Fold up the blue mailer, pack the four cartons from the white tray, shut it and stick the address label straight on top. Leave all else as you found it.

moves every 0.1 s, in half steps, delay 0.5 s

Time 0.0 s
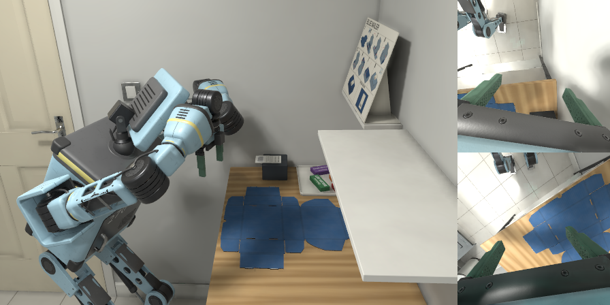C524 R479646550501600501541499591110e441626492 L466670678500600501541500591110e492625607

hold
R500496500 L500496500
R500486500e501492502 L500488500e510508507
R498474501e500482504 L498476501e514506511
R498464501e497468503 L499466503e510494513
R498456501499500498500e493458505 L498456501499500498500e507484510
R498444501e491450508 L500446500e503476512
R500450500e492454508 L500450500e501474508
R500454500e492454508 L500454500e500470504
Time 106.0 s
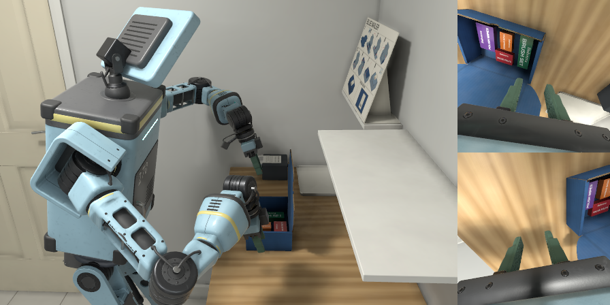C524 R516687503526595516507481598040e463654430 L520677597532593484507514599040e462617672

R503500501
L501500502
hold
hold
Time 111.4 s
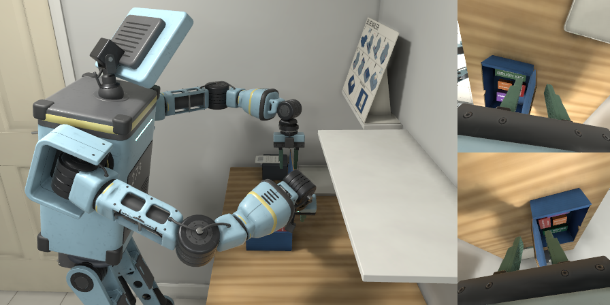C524 R542679525504582557400500507040e476645451 L547676601498599486600501492040e481616649

hold
hold
R500500500500502500500 L498500501500498500500
R494500501500516500500 L494500501500484500500
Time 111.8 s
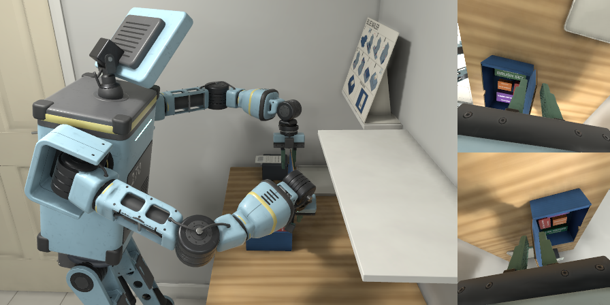C524 R542679525504582557400499507006e476645451 L547676601498599486600501492010e481616649

R486500502500530500500 L489500500500470500500
R482500504500536500500 L485500500500464500500
R483500505500538500500 L484500498501462502500e488492516
R485500506500538500500 L486500498501460502500e490490513
R486500508500538500500 L485500496501460502500
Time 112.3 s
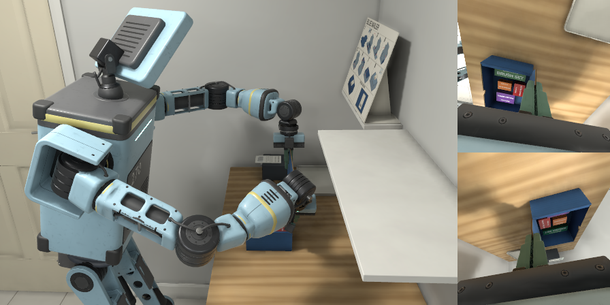C524 R542679525505582557400499509002e475645449 L546676601498599486600501494002e481616650

R486500508500538500500 L485500496501462502500
R484500509500538500500 L484500494501462502500
R487500510500538500500 L486500493501462502500
R488500512500538500500 L486500493501462502500
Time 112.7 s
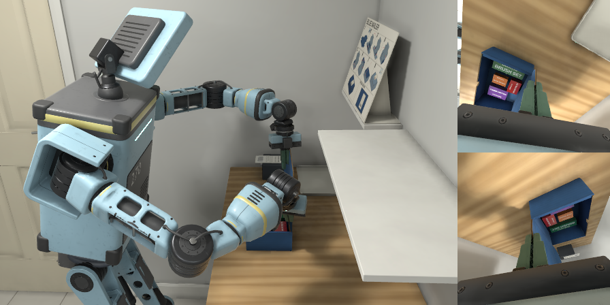C524 R538679526520582553407500536002e471649444 L543676601502599486598500521002e478615654

R489500514500538500500 L487500490501460502500
R489500514500538500500 L487500490501460502500
R489502514499538498500 L486500489500462500500
R487502515500538496500 L484502489499462498500e495494504
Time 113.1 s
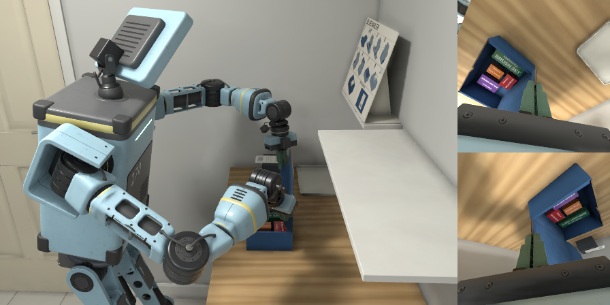C524 R535679527535582546420500561002e469652443 L540676599507599488588500548002e476615656

R487502515499538494500 L484502489498462496500
R489504516499538494500 L486502489498462496500
R492506517499538494500 L486506489498460496500
R491504515500536491500e504512540 L486504489498462495500
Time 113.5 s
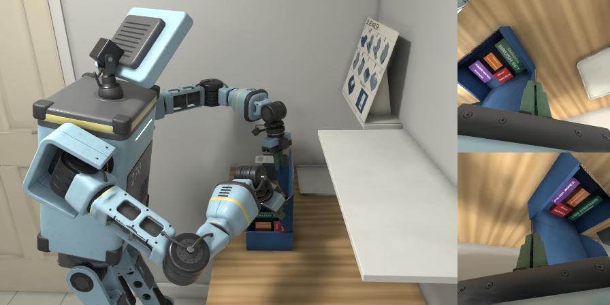C524 R533679530546582534441500581002e470655448 L537676597510599490571500571002e476615657

R492506512500530491500 L489504490498470495500
R493504510501522493500 L490504491498476495500
R495504509501520493500 L490504493498478495500
R495506509500520491500 L490506493498480495500
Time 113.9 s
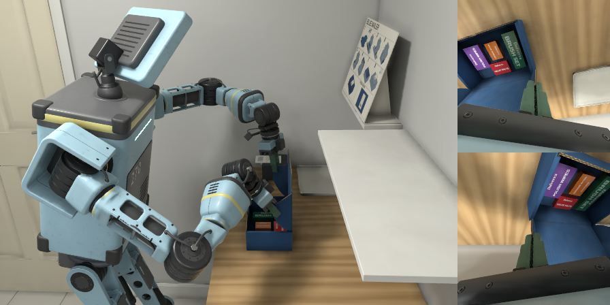C524 R530680533557580519466501594002e470659456 L534676595517598493548498588002e475615658

R493508510501524488500 L490508491495478489500
R490510511502526484500 L485510491494474485500
R487514510502524479500 L482514495494474481500
R486518508502520475500 L481518497494478476500
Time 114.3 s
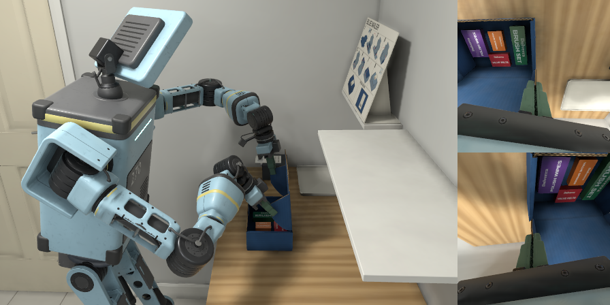C524 R528681536564576508486502599002e470661462 L532677593523597496528497596002e474616658

R484520507501516471500e486520513 L479522498492484473500
R485522505500512470500e485518506 L478526501493488470500e479520518
R486524502498506466500e483520501 L480528504495494469500
R485526500495502465500e481520497 L481532506498498466500
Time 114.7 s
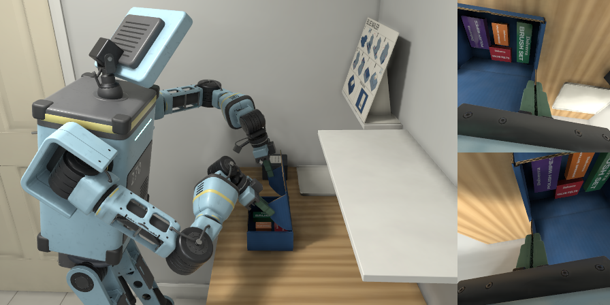C524 R526682538573569497504500600002e467665468 L529679591534594497511499599002e472618660

R487528499495502465500e482520499 L481534506498498466500
R488528499498502466500e482518504 L483534505498498466500
R491524500498502470500 L487532506498498470500
R494518501498502477500 L492526506499498478500
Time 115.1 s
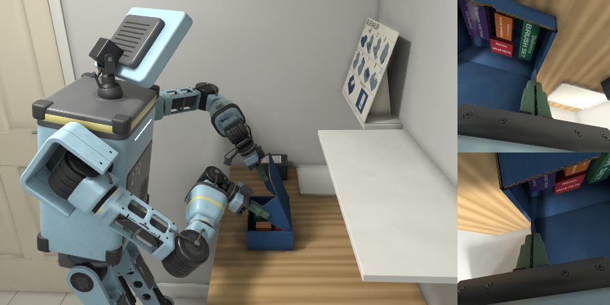C524 R523686540586550490513497599002e464669469 L525683590555584497502502600002e468622664

R497510499499502487500 L496516506500498489500
R499502498500500496500 L500508504
hold
hold
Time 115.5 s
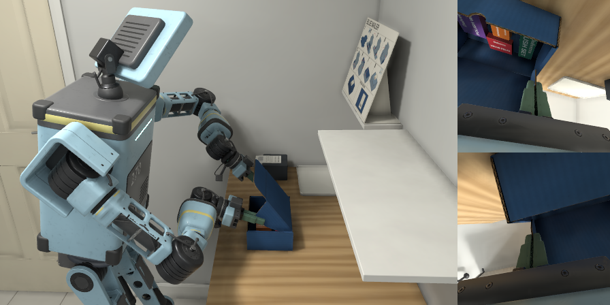C524 R520692540596526489512496599002e460673469 L521689590575566494503505600002e463631666

L502504504501498502514
hold
L501502502
hold
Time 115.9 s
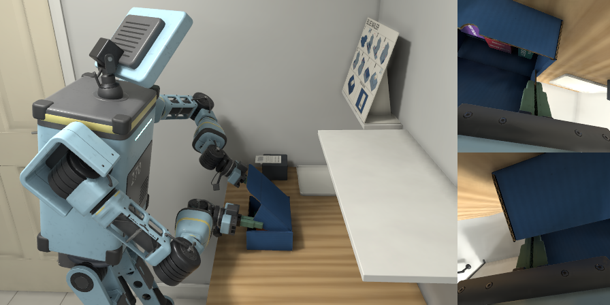C524 R520694540598518489512496599002e459674470 L520691590580560494504505600002e462633666

L496496502502500499508
L478476505503506501500
L462458512504512505509
L470460522508522508500
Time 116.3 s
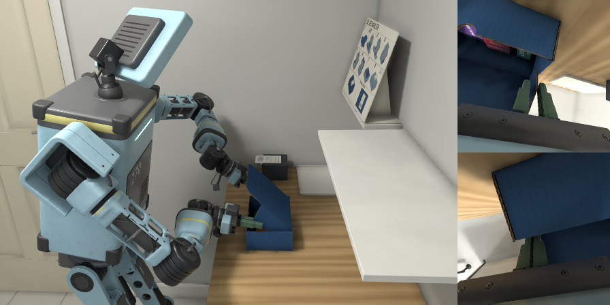C524 R520694540598518489512495599002e459674470 L520691590580560494503505600016e462633666

L491474528512532512510
L503480531513536514500
L505480531512536512509
L503480527512536512500
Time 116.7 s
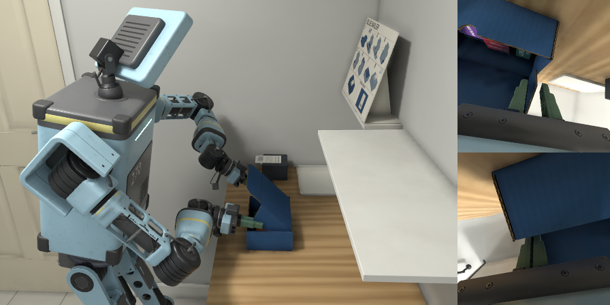C524 R520694540598518489512496599002e459674470 L517688591579561493506504600031e459630669

L503480527512536512509
L507478521512536512500
L509478516512536512509
L514476507512536512500
